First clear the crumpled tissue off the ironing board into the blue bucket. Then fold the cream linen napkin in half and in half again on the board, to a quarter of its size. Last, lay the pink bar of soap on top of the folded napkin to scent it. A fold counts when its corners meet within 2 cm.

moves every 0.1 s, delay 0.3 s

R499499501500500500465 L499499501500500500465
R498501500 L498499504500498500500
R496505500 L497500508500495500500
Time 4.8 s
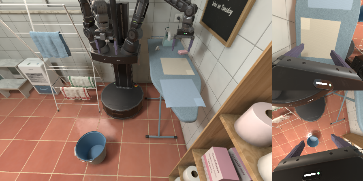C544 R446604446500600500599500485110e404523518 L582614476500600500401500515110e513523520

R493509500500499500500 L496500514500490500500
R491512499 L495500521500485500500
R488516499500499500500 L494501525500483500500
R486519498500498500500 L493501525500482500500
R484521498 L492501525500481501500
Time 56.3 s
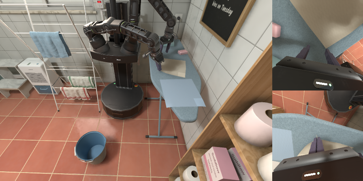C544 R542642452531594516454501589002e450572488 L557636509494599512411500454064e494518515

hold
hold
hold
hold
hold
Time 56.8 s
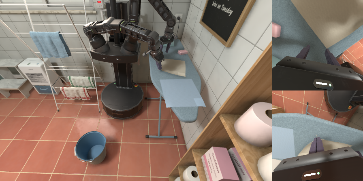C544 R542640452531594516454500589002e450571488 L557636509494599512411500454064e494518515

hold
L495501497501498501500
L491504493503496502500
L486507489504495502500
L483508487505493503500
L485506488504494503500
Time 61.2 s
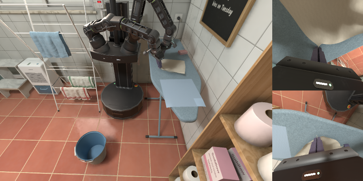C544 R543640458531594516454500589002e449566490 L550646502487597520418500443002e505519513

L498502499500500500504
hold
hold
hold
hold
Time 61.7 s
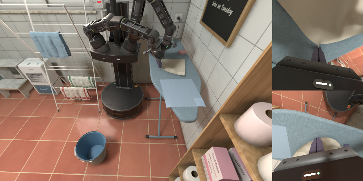C544 R543640458531594516454500589002e449566490 L550646502487597520418500443002e505519513

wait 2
R499498500497499502500 L498500500497501500500
R498497500494498504500 L499497500495503500500
R498495500491496505500 L500494501493505499500
R498493499488495507500 L501492503492507499500
R498492499487494508500 L500492503491507499500
R498493499487493507500 L502492503491507499500
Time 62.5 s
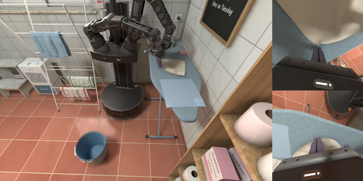C544 R543639457527596511452504587002e450566491 L550645502487598516416498446002e503518514

R497492498490491504500 L503488503493510497500e484499505
R497489498494488501500 L503485504495514496500e480499504
R497487497497486499500 L503484504497515496500
R498487497497485497500 L505484504498515496500
R498487497496485497500 L506483504499516496500
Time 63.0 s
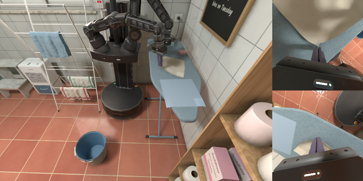C544 R542635456517598494439515577002e455565498 L551640503493600502408494461002e494517517

R498486496496485497500 L506482504499516496500
R499486496497485497500 L506482504499516498500
R499486496497485498500 L506482503500516499500
R500486495497485499500 L507483503500516500500
R500487496497485500500 L507483504500516500500
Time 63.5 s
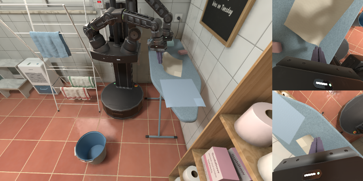C544 R542628454523597493420523556002e451559497 L554631505500600500400500490002e485518522

R500488496496486498500 L507483503500516500500
R500488496495487496500 L506484503501514500500
R499489496495490496500 L505488503501511500500
R499492497496493498500 L504492502500508499500e501500499
R499496498498496499500 L502496501500504499500
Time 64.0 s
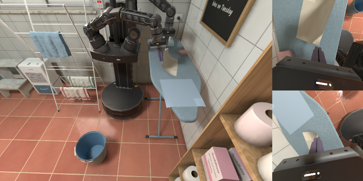C544 R542621452528596494409528530002e449558495 L559621506500600499402500521002e484518527

L500498501
hold
hold
hold
hold
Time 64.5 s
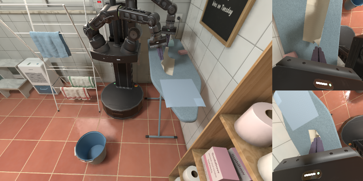C544 R542618451531595493407532520002e446554494 L560618506500600500405501531002e484518527

R503502498499497500500 L503502500500504500500
R507505496498493499500 L508505498500508500500
R511509494496490497500 L512509496500511500500
R512511493494487496500 L514511496500514500500
R512513494494486496500 L514513496500516499500
R512514494494486495500 L514515496501516499500
R511516494494485496500 L514516495501517499500
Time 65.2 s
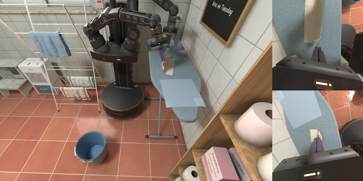C544 R546620450534594494406534510002e447558493 L563621505500600499409500541002e489517527

R511517494494484497500 L513517495500517499500
R510518495493485497500 L511518497500517499500
R509518495492486496500 L510518497500516499500
R508517495492486495500 L509517497500515500500
R507516496493487495500 L508516497500515500500
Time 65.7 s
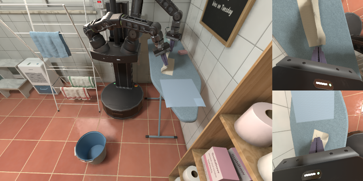C544 R553629447542591496411540479002e449566490 L571629502500600500426500567002e502518526

R505513497494490497500 L506514499500513499500
R502510498496493498500 L504510499500509499500
R500505498498496499500 L502505500
hold
L499500502500501500500
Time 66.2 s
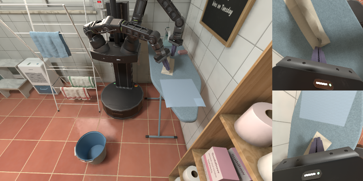C544 R557638445549587496422541453002e449570487 L576638500500600500447500585002e511520523

hold
R499500500
R499500500499501500500 L500500502
R502500498498501497500 L503501501
R506500496497500495500 L506503501
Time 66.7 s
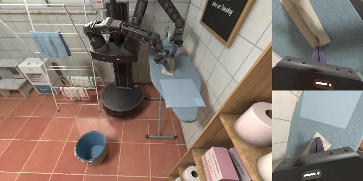C544 R558639445550587497424541449002e449572486 L577639500500600499451501587002e513520523

R509501494497500494500 L510507501
R511503493498500494500 L512511500
R509505494499500495500 L509512500
R505506496499501496500 L504510501500499499540
L501505502500499499540
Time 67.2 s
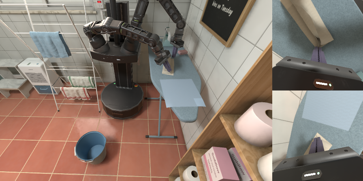C544 R561640444555583494427544448002e448572486 L580641500500600499451500587002e516521521

L500502502501500499540
L500501502501500499540
L499500502500500500540
R499500501500500500500 L498500501500500500540
L499499501500500500540
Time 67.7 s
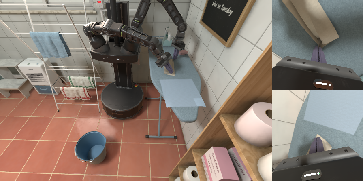C544 R564642442559580494430548447002e448574485 L582645499500600499451501587002e520522519

L499499500500500500534
hold
hold
R499499501
hold
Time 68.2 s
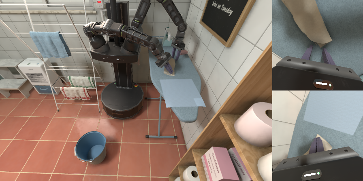C544 R563642442559580493430547447002e448574485 L583645499500600500451500587046e520522519

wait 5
R502502500 L496499500500498500510
R505504499 L493499498500496500500
R504503500 L490500496500494500500
L489500496500494500500
L492502498500496500500
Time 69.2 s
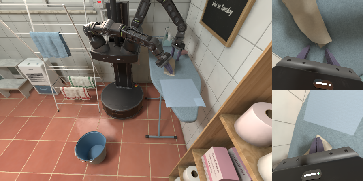C544 R564642442559580493429547447002e449575485 L582645499500600500450500587062e520522519

L495504499500498500500
L498503500
hold
hold
L499502500499500500493
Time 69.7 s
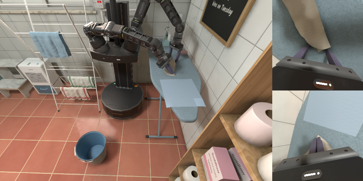C544 R565643441559580493430547447002e451578486 L578646498500600500443500582072e519522520

hold
L498503500
hold
L499503499499499500497
hold
L499503499500500500493
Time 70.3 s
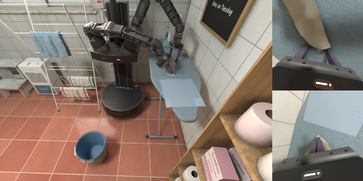C544 R565643441559580493430547447002e451578486 L578646498500600500443500582067e519522520

hold
L498503500499500500497
hold
L498503500499500500493
hold
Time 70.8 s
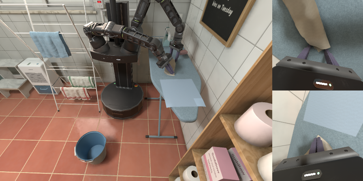C544 R565643441559580493429547447002e451578486 L578646497500600500443500582058e519522519

L498503499500499499497
hold
L498503499499500500493
R499499501
R499499502 L499503498499500500493
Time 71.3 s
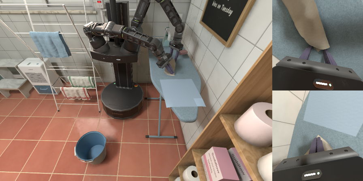C544 R565643441559580493430547447002e451578486 L578646498501600501443500582049e518522520

R499500502 L499503498
L499503498499499500493
R500499501
R500499502 L498503498499500500493
R499499503
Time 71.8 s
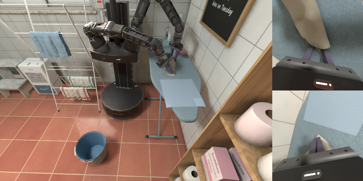C544 R565643442559580493430547447002e451577486 L578646498500600500443500582038e518522520

R499499502 L498503498499500500493
R499500502
L499503498499500500493
hold
R499499500 L499503498499500500494
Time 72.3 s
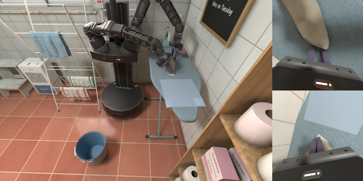C544 R565643443559580493430547447002e450577486 L578646498500600500442500582022e518522520

hold
L499503498499500500496
hold
L499503498499500500497
hold
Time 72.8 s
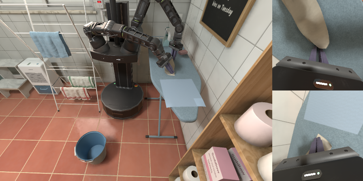C544 R565643443559580493430547447002e450577486 L577646498500600500442500582011e518522520

hold
hold
L499503498499501500497
L499502498499501500538
L499501498
L500499499
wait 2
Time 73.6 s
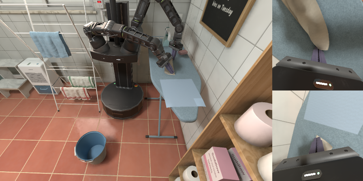C544 R565643443559580493430547447002e450577486 L577646498500600500442500582002e518522520

L499499501500500499500
hold
L499499501500500500500
hold
hold
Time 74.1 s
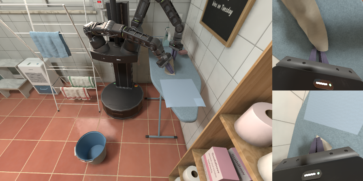C544 R565643443559580493429547447002e450576486 L578646497500600500443501582016e518521520

hold
hold
L496500499
L493501498500500500493
L494501499
hold
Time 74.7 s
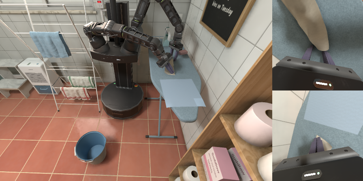C544 R565643443559580493430547447002e450576486 L577646497500600500443500582040e518521520

L498501499499500500494
hold
L499501498500499500493
hold
L498501499499500500497
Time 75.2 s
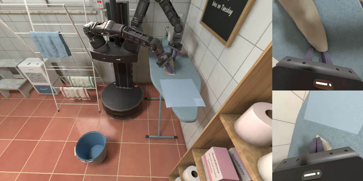C544 R565643443559580493430547447002e450576486 L576646497500600500443500582030e517521520

hold
hold
L498501500500500500493
hold
L499501499499499500496
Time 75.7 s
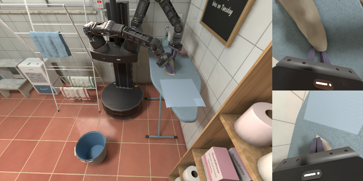C544 R565643443559580493429547447002e450577486 L576646497500600500443500582020e517521520

hold
L499501499500500500497
L499501499500500500495
L499501499499500500497
hold
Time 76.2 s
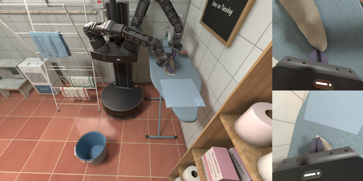C544 R565643443559580493430547447002e450576486 L576646497500600500442500582007e517521520

hold
L498501500500500500500
L498501500500500500504
hold
hold
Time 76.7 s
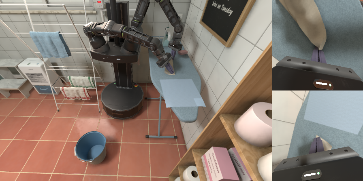C544 R565643443559580493430547447002e450576486 L576646497500600500443500582002e517521520

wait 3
R503499503
R506500504
R504501504
R501501502 L498500500
L498494499500503500500
L499488498500507500500
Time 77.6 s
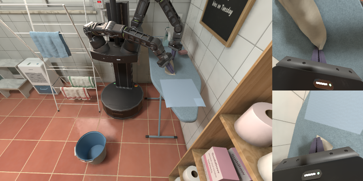C544 R567643444559580493429547447002e452578487 L576646497500600500443500582002e517521520

L500480496500512500500
R499501501 L500476493500515500500
L500474490500516500500e490498502
L499474487500516500500
L499476485500516500500
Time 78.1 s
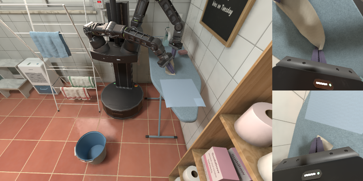C544 R567643444559580493430547447002e452579487 L576642495500600500452500587002e515520522

L499477482500517500500
L499479480500517500500
L498482478500516500500
L497486477500515500500
L496490477499515500500
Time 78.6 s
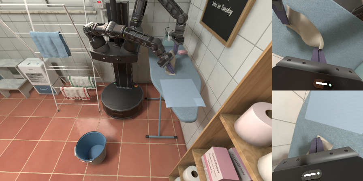C544 R567643444559580493430547447002e452579487 L576629489501600500477500597002e510519524

L497494481499512500500
L497497486500508500500
L498499493500504500500
hold
hold
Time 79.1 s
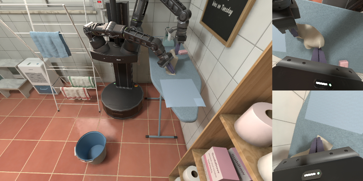C544 R567643444559580493430547447002e452579487 L575621476501600500508500600002e512520523

L499499501
hold
hold
hold
hold
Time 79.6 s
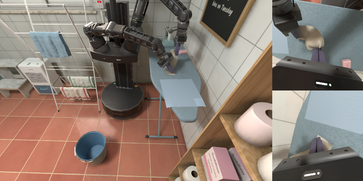C544 R567643444559580493430547447002e452579487 L575621474500600500512500599002e513520522

R499499501500500500518
R499497501
R499496501
R498496500
R498497500
R498496501
R495489502
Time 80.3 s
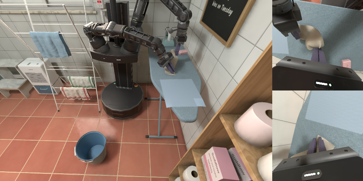C544 R568643444559580493430547447015e452578488 L575621474500600500512500599002e513520523

R488481502500500500540
R478472501500500501500
R469466501499500503500
R460469499499501506500
R453475497500502510500
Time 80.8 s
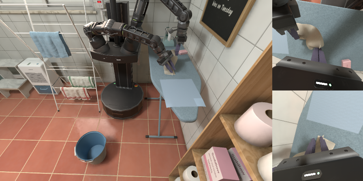C544 R565638444559580493429547447020e449573486 L575621474500600500512500599002e513520523

R449479495500503512500
R448480494499503512500 L499499499500501500500
R447481494499503512500 L499499493500505500500
R448480494500503512500e482477509 L497500486500509500500
R448480494500503512500e483480509 L496503479500512500500
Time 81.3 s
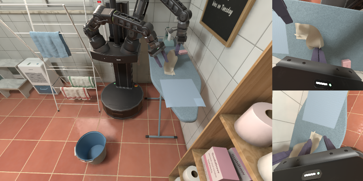C544 R544623442548587490423537449054e435552486 L575621474500600500512500599002e513520522

R448480495500502512500e483483509 L496505474499516499500
R449481494499502512500 L495508474499517499500
R453482495499502511500 L495509474500517500500
R463486497500502509500 L495513475500517500500
R475490498500502506500 L496516477499517500500
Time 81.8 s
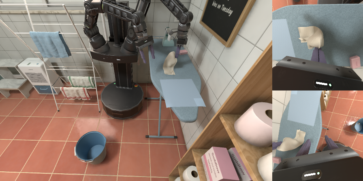C544 R518614439531594487415521453060e423540490 L574622466500600500527500596002e517521519

R487495499 L496518480499517500500
R495498501 L496519483499516500500
L496516487500513499500
L498512492500510499500
L499506497
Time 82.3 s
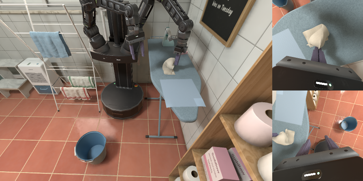C544 R499607436516598485411508456060e417535493 L571631451500600500559500581002e524525511

hold
hold
hold
hold
L499499502
hold
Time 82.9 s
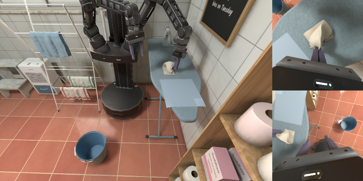C544 R499607437516598485411508456060e417535493 L571637447500600500570500571002e527527507

R499499501
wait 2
R492502498501502501500 L500499502502502496500
R484504495501504502500 L499499502505503492500
R474508491501508502500 L498498502507503489500
R466511487502511502500 L499498503508503487500
R461513485503512503500 L500498503508504486500
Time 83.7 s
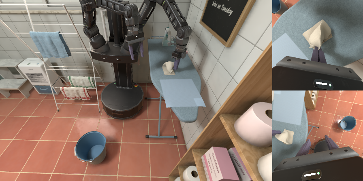C544 R497607436514598486410507458060e417535493 L571637447504600502571495570002e527527507

R460513485503513504500 L500498502508504487500
R461513486502512504500 L500498502508503487500
R464512487502511503500 L500498503509503486500
R473508491502509502500 L499498503509503486500
R482505495501506502500 L499498502508503487500
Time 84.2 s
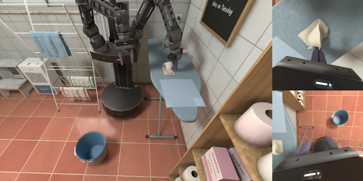C544 R478614428506599488402503478060e411534491 L571636448528595515571469563002e526527505

R491502498 L500498503508504487500
L500498503508504486500
L500497503508503486500
L499497503508503487500
L499498502507503489500
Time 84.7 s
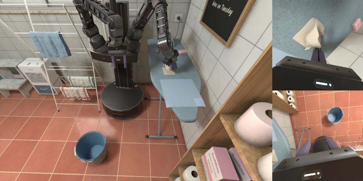C544 R467618424502599490401501489060e407534490 L571636449552581527564442551002e527529498

L499498502506502491500
L500498502503501495500
hold
L499499501
hold
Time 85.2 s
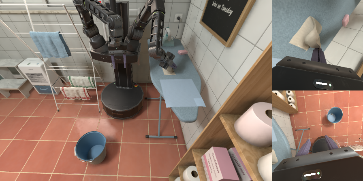C544 R467618424502599489401500489060e407534490 L571635449569565533552424540002e527533489

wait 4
L499502496499501498500
L498505491497501497500
L497508489496501497500e496505488
L497509489495501496500e493504487
L498509490495501496500e494504488
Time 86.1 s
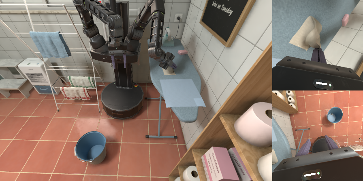C544 R467618424502599489401500489060e407534490 L571635449570564532551424540002e527534488

L498509493496501497500e496504490
L498505497497501498500
hold
hold
hold
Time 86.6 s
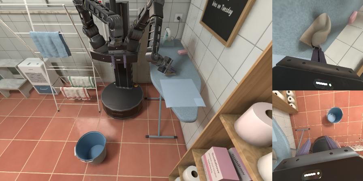C544 R467618424502599489401500489060e407534490 L570641443574562526547424545002e525536482

hold
L500501501
L501503501500500500514
hold
Le497500497
hold
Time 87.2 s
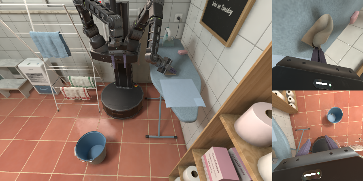C544 R467618424502599489401500489060e407534490 L570641442575562525547424546002e525536482

hold
hold
hold
L499499501
L499498501
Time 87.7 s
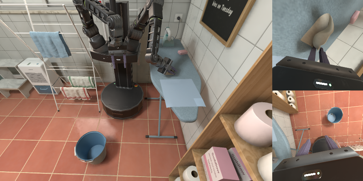C544 R467618424502599489401500489060e407534490 L571642442575561526547424546015e524536481

L499498501
L498497501
L492492499
L487486497500500500534e490494502
L487483496499500502500
L490482496498499505500
